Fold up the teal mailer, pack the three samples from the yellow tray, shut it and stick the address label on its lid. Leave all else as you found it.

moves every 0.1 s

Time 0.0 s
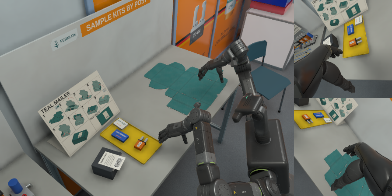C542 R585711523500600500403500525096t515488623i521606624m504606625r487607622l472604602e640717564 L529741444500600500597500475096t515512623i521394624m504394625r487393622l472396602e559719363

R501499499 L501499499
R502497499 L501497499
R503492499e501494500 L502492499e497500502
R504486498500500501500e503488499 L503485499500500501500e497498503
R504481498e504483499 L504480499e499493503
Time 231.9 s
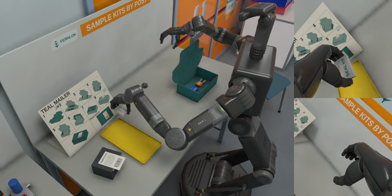C542 R531697597463593507409463520067t515506624i521588625m504588625r488589622l473590609e623703631 L463743505494600505576508435069t516494625i521410626m504410625r487410622l473413609e531719427

L516451504505498506500
L522452505505498507500
L526454507505498507500
L530457508505499506500
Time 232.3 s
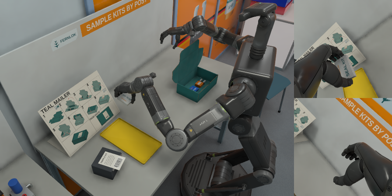C542 R531697597463593507410463520067t515506624i521588625m504588625r488589622l473590609e623703631 L471724507485598512576520438069t516494625i521410626m504410625r487410622l473413609e530716423

L531457509505498506500
L533459509505498506500e496490498
L533460509504499506500t499480499
L533459509504499507500
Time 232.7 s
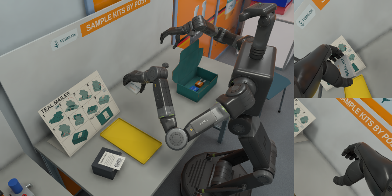C542 R531697597463593507409463520067t515506624i521588625m504588625r488589622l473590609e623703631 L484708510476595519576531442069t516494625i521410626m504410625r487410622l473413609e529713423

L531461509505499506500
L520475506503499504500
L509489502
hold
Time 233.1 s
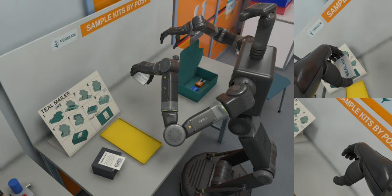C542 R531697597463593507410463520067t515506624i521588625m504588625r488589622l473590609e623703631 L492697512469593522574538445069t515494625i521410626m504410625r487409622l473413609e527710425

L500500499500500499500
hold
L501499499 B497498498
B490494493
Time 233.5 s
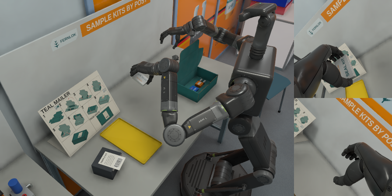C542 R531698597464593507409463521067t515506624i521588625m504588625r488589622l473590609e623703631 L492697512470593522574537445069t515494625i521410626m504410625r487409622l473413609e527710426

B479488486
B468481478
B458475471
B450472466
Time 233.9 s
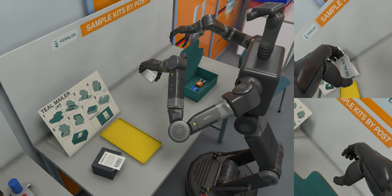C542 R550697603464593510411463526067t515506624i521588625m504588625r488589622l473590609e645703633 L506697521472593524571537440069t515494625i521410626m504410625r487409622l473413609e536710433

B444469463
B442468462
B443467461
B445469462
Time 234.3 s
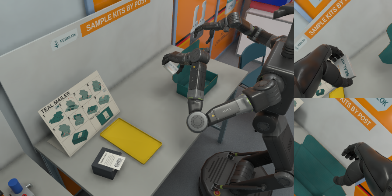C542 R590697613465593513414463535067t515506624i521588625m504588625r488589622l473590609e686703632 L537697536474593527564537433069t515494625i521410626m504410625r487409622l473413609e556710444

B450472466
B456475470
B465480476
B475486483
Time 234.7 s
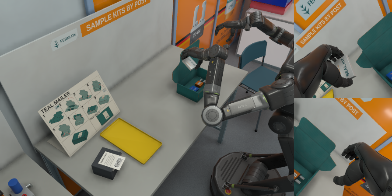C542 R622697617466593516418462543067t515506624i521588625m504588625r488589622l473590609e718703627 L562697545476593529558537427069t515494625i521410626m504410625r487409622l473413609e573710453

B488493492
hold
hold
hold
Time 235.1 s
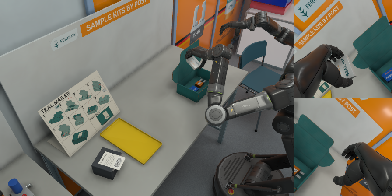C542 R625697617467593517418463544067t515506624i521588625m504588625r488589622l473590609e723703626 L565697546477593529557537427069t515494625i521410626m504410625r487409622l473413609e576710453

hold
hold
hold
hold
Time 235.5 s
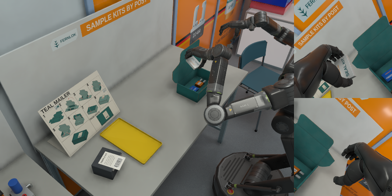C542 R626697618467593517418463544067t515506624i521588625m504588625r488589622l473590609e723703626 L566697546477593530557537427069t515494625i521410626m504410625r487409622l473413609e575710454

hold
hold
hold
L504512515498498497500
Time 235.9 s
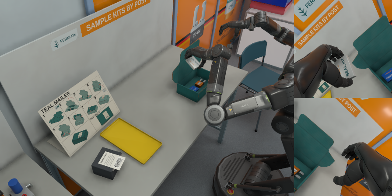C542 R625698618467593517418463544067t515506624i521588625m504588625r488589622l473590609e723703626 L565697547477593529557537427069t515494625i521410626m504410625r487409622l473413609e575710454

L508525531495495495500
L510534542493494493500
L509533542493494493500
L509533540493494493500
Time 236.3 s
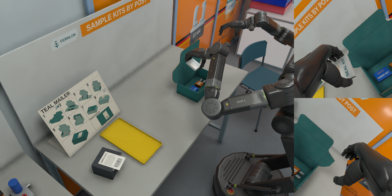C542 R625698618467593517418463544067t515506624i521588625m504588625r488589622l473590609e723703626 L569709561484597520565526428069t515494625i521410626m504410625r487409622l473413609e577713470

L509533539494494494500
L509532538494494494500
L508533537494494494500
L507536533494494494500
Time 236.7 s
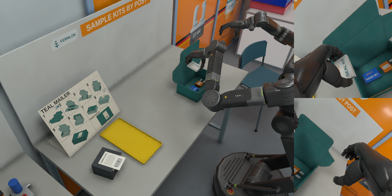C542 R626697618467593517418463544067t515506624i521588625m504588625r488589622l473590609e723703626 L573723576491599509573512432069t515494625i521410626m504410625r487409622l473413609e582716487

L506541527494495494500
L503546516496496496500
L501546505499498498500e509517498
L500531499
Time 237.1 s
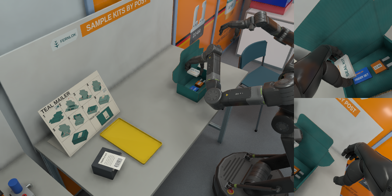C542 R626698618467593517418463544067t515506624i521588625m504588625r488589622l473590609e723703626 L575742584497600502577503436069t515494625i521410626m504410625r487409622l473413609e588721493

hold
hold
hold
L501499499
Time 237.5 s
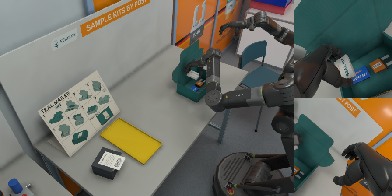C542 R626697618467593517418463544067t515506624i521588625m504588625r488589622l473590609e723703626 L575745584497600502577504436069t515494625i521410626m504410625r487409622l473413609e588723492

hold
L500499498
L500499497
hold
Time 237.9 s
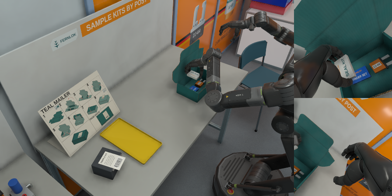C542 R626698618467593517418463544067t515506624i521588625m504588625r488589622l473590609e724703626 L575745584497600502577504436069t515494625i521410626m504410625r487409622l473413609e588723492

hold
hold
L500511499
L501524498
L501532498
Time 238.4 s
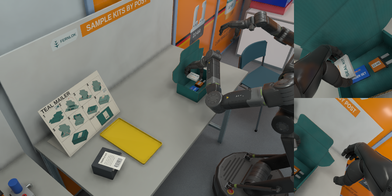C542 R626697618467593517418463544067t515506624i521588625m504588625r488589622l473590609e724703626 L575750584497600502577504436069t515494625i521410626m504410625r487409622l473413609e589725491

L500531498500500500500
L500531498
L501530498
L501529499
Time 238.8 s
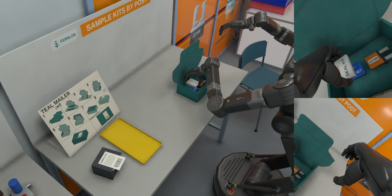C542 R626697618467593517418463544067t515506624i521588625m504588625r488589622l473590609e723703626 L575763584497600502577503436069t515494625i521410626m504410625r487409622l473413609e592730488

L500525499t501480498i499512500m501506499r499504500e504507497
L500522499
L500517498t500485499i499509500m501504499r500503500
L501510498t500495500i500503500m500501500r501501500
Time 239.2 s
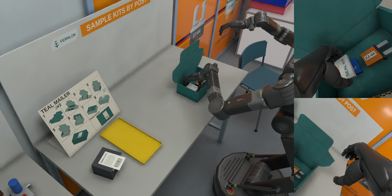C542 R626697618467593517418463544067t515506624i521588625m504588625r488589622l473590609e723703626 L575773584497600502577503436069t516495624i521411625m505410625r487410621l473413609e593733487

Lt499500500i501499500m500499500r501499500l500499500
L500499499t500501500i501498500m500498500r500498500l500498500
Lt500501500i500498500m500498500r500497500l500498500
Lt500502500i500498500m500497500r500497500l500498499
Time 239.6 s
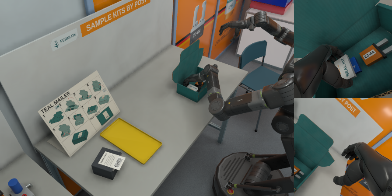C542 R626697618467593517418463544067t515506624i521588625m504588625r488589622l473590609e723703626 L575774584497600502577504436074t516497624i521408625m505408625r487408621l472411609e594734487

Lt500506500i500495500m500495500r500494500l500494498
Lt500508500i500493500m499494500r500494500l500492497
Li500495500l499490496
hold
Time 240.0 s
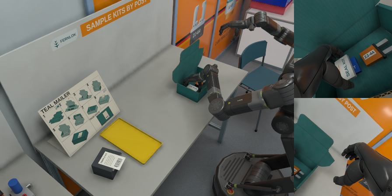C542 R626697618467593517418463544067t515506624i521588625m504588625r488589622l473590609e723703626 L575774584497600502577504436088t515505624i521401625m504402625r487401622l473404607e594734487

hold
hold
L500484499
L500469499
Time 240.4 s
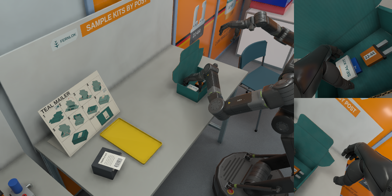C542 R626698618467593517418463544067t515506624i521588625m504588625r488589622l473590609e723703626 L575770584497600502577504436089t515505624i521401625m504401625r487401622l472402606e593733487

L500453499
L500446498t500502500i500498500m500497500r500497500l500497499e487480507
L501447498501501503500t500507499i500493499m500492501r500493500l500494497e487480505
R499498498501499500500 L501452496503502506500e489484500
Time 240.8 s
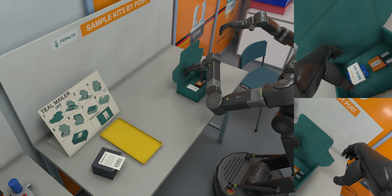C542 R626698618467593517418463544067t515506624i521588625m504588625r488589622l473590609e723703626 L575750583494600504576507435096t515510624i521396625m504396625r487396622l472398603e589726489

R493497495507496500500 L502464492506503511500r500495500e492493490
R486496493513493499500 L502470487508504516500
R482495491517492499500 L502482481509505517500
R481495491518492499500 L502487476509505518500
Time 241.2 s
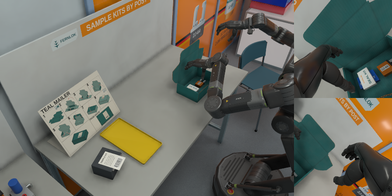C542 R620696617466589530414458529067t515506624i521588625m504588625r488589622l473590609e719702626 L575739579475595517568530433096t515512623i521394624m504394626r487393622l472396602e585725483

R481496491518491499500 L502493472509505518500
R482496492518491499500 L503497471509505517500
R482495492518491500500 L502501471509505517500
R482495492517491500500t500497500i500503500m500503500r500502500l500502499 L501502473509505518500
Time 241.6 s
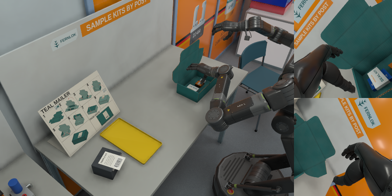C542 R612694615464580547411455507067t515506624i521588625m504588625r488589622l473590609e713702626 L574738568454583532554554435096t515512623i521394624m504394626r487393622l472396602e585729465

R482496492517491499500t500492500i500509500m500509500r500508500l500507497 L496502485509505518500e506505467
R482496493518491499500t500486500i500514500m500514500r500513500l499511495 L490502500509505518500e506504481
R482497493517491499500t500485498i500515498m500516500r500512500l499511495 L488503514509505518500e506507496
R483497494517491499500t500490498r500509500 L490504520509504517500e507510505
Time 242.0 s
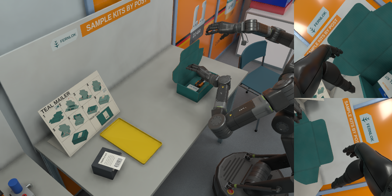C542 R604693613459569560410459485096t515490624i521604625m504604625r488602622l472602604e707700625 L570738570439564546533574441096t515512623i521394624m504394626r487393622l472396602e587731456

R483497494517491500500i500503499r500506500l500504498 L490502527506503511500
R484496493517491500500 L489500528
R483496493517491499500 L492498519
R483496494518491499500 L498499507
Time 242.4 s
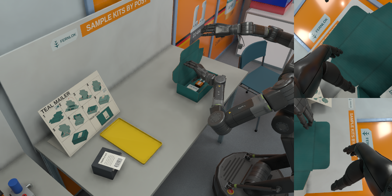C542 R596691612453554570412468465096t515488623i521605624m504607625r488607622l472604602e703698625 L566739579436559549528578443096t515512623i521394624m504394626r487393622l472396602e588733463

R483496493517491500500
R483497493517491500500
R483499496517491499500
R483501499518491499500
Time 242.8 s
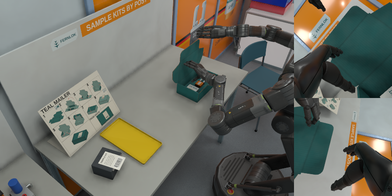C542 R588690610445537575417481448096t515488623i521605624m504607625r488607622l472604602e700697624 L567739579436559549528578444096t515512623i521394624m504394626r487393622l472396602e588734463

R483503502517491499500
R483504504517490499500
R485506507517490499500
R486508509516491500500
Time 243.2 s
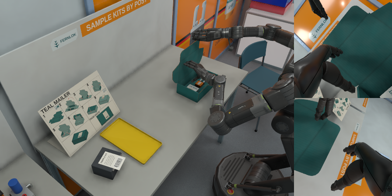C542 R581692613436521574424497435096t515488623i521605624m504607625r488607622l472604602e699695624 L567739579436559549528578444096t515512623i521394624m504394626r487393622l472396602e588734463

R483511513511495500500
R481512514
R487508509
R495503503
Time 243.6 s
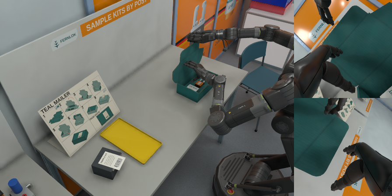C542 R575696618434516573426502432096t515488623i521605624m504607625r488607622l472604602e697696623 L566739579436559549528578444096t515512623i521394624m504394626r487393622l472396602e588734463

hold
L501498499
hold
hold
hold
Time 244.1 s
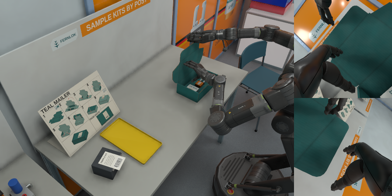C542 R575696618434516573426502432096t515488623i521605624m504607625r488607622l472604602e697696623 L566739579436559549528578444096t515512623i521394624m504394626r487393622l472396602e588733463

L500499500
hold
hold
hold
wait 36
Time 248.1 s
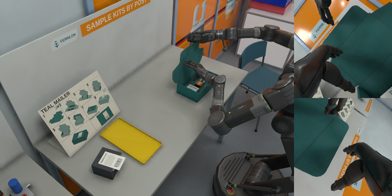C542 R575696618434516573426502432096t515488623i521605624m504607625r488607622l472604602e697696623 L566739579436559549528578444096t515512623i521394624m504394626r487393622l472396602e588733463

R502510501 L496499505
R502522502501499500500 L492499509501501501500
R502527502 L492498509
R502521500e502512498 L495498505
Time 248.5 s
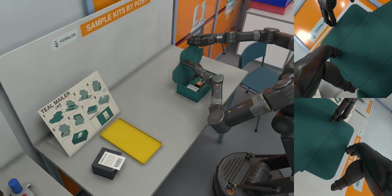C542 R575703619433515573427502432096t515488623i517606624m504607625r488607622l472604602e699700623 L564738582435558550527578444096t515512623i521394624m504395626r487393622l472396602e588733465

R506515495 L498498502500500500500
R510513491i504500500 Lm500499499
R513513490i506500500m501500500 Lm500498499
R514514490i508501500
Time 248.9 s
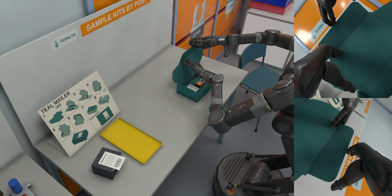C542 R579704615432515572427500432096t515488623i513604624m503607625r488607622l472604602e701703623 L564738582435558550527579444096t515512623i521394624m504395625r487393622l472396602e588733466

R515516490i509502500 Lm500497499
R515517490i510502500 L498501498
R514518491i511502500 L495502484
R512516493i510503500 L492504468m500500501e497494467
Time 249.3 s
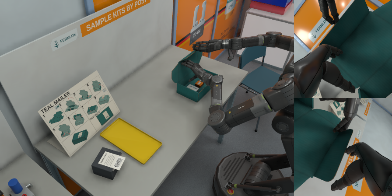C542 R584709610432516572427500431096t515488623i520605624m504607625r488607622l472604602e705707623 L562739579435558550527578444096t515512623i521394624m504393624r487393622l472396602e588733464

R510515493i510502499 L488503460m500501501e496490460
R509514493i508502499 L485500462499500499500
R507514494 L483498465
R506514496 L482498466499500499500
